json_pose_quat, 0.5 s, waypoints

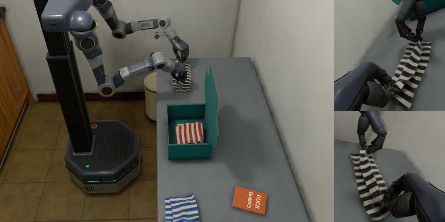R 516 -63 864, 11 8 -99, 82 56 13, 0, tips 15 44 122, 21 56 125, 4 54 124, -12 51 122, -28 53 109. L 540 118 864, 10 -9 -99, -70 70 -13, 0, tips 16 -43 122, 21 -58 125, 4 -57 125, -12 -53 122, -28 -55 109. Base. Camera 399 -1558 2044, 3 72 -69, 100 -4 0
{"right": {"position": [0.516, -0.063, 0.864], "rotation": [0.030, 0.464, 0.884, 0.059], "gripper": 0.000, "thumb": [0.015, 0.044, 0.122], "index": [0.021, 0.056, 0.125], "middle": [0.004, 0.054, 0.124], "ring": [-0.012, 0.051, 0.122], "little": [-0.028, 0.053, 0.109]}, "left": {"position": [0.540, 0.118, 0.864], "rotation": [0.027, -0.383, 0.921, -0.060], "gripper": 0.000, "thumb": [0.016, -0.043, 0.122], "index": [0.021, -0.058, 0.125], "middle": [0.004, -0.057, 0.125], "ring": [-0.012, -0.053, 0.122], "little": [-0.028, -0.055, 0.109]}, "base": [0.000, 0.000, 0.000]}

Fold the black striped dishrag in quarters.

{"right": {"position": [0.509, -0.059, 0.836], "rotation": [0.030, 0.463, 0.884, 0.061], "thumb": [0.017, 0.050, 0.120], "index": [0.021, 0.049, 0.122], "middle": [0.004, 0.053, 0.123], "ring": [-0.012, 0.052, 0.122], "little": [-0.028, 0.054, 0.109]}, "left": {"position": [0.532, 0.118, 0.836], "rotation": [0.025, -0.382, 0.922, -0.059], "thumb": [0.017, -0.051, 0.119], "index": [0.021, -0.051, 0.123], "middle": [0.005, -0.055, 0.124], "ring": [-0.012, -0.054, 0.122]}}
